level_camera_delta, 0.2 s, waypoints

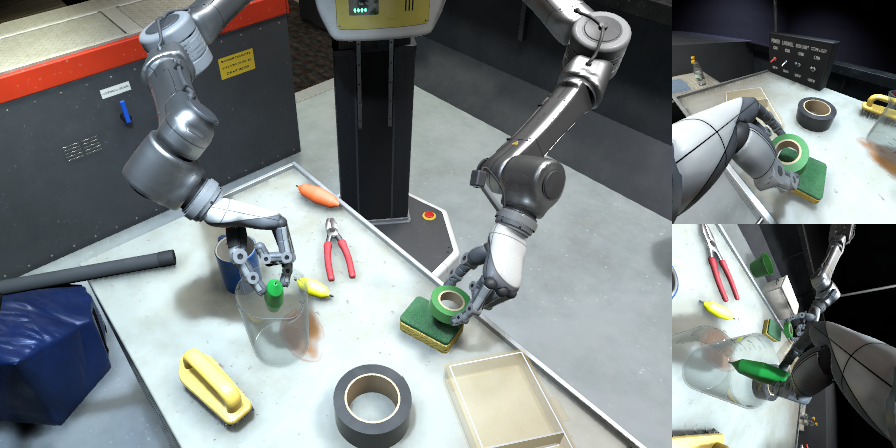R -125 621 576, 22 82 -53, 92 1 40, 10, tips 15 32 134, 17 68 135, 7 47 77, -11 44 69. L 158 709 600, -61 79 -3, -5 0 100, 41, tips 12 -10 134, 17 -86 135, 7 -48 67, -11 -46 60. Camera 796, -3 66 75, 100 5 0

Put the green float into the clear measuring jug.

R500531499500500500498t500500500i500499500m500500500r500500500 L500500500500500500485t499485499i501514499m500500501r500500500
